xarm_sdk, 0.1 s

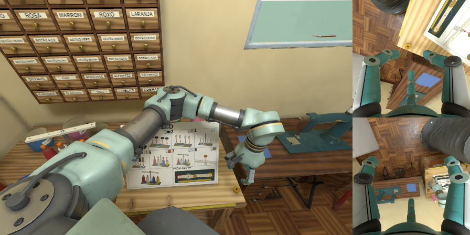R 336 -340 1404, 0 0 -100, 0 100 0, 142, tips 0 -82 147, 71 41 147, -71 41 147. L 479 11 1016, -1 0 -100, -7 100 0, 58, tips 0 37 147, 32 -18 146, -32 -19 147. Base. Camera 96 45 1535, 63 43 -65, 57 -82 0
right.set_servo_cartesian([336.1, -340.3, 1404.4, 180.0, -0.2, 180.0])
right.set_gripper_position(850)
right.move_thumb(0.0, -81.8, 146.7)
right.move_index(70.7, 40.8, 146.7)
right.move_middle(-70.7, 40.8, 146.7)
left.set_servo_cartesian([478.5, 11.4, 1015.7, 179.9, -0.5, -176.3])
left.set_gripper_position(345)
left.move_thumb(0.0, 36.7, 146.7)
left.move_index(31.9, -18.1, 146.5)
left.move_middle(-32.0, -18.8, 146.5)
base.move(0.0, 0.0, 0.0)

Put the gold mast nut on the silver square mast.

right.set_servo_cartesian([336.1, -339.9, 1404.5, 180.0, -0.2, 180.0])
right.move_middle(-70.7, 40.8, 146.8)
left.set_servo_cartesian([488.4, -11.9, 953.0, 180.1, -0.1, -176.1])
left.set_gripper_position(344)
left.move_thumb(0.0, 36.8, 146.6)
left.move_index(31.2, -18.3, 146.5)
left.move_middle(-32.1, -18.8, 146.5)
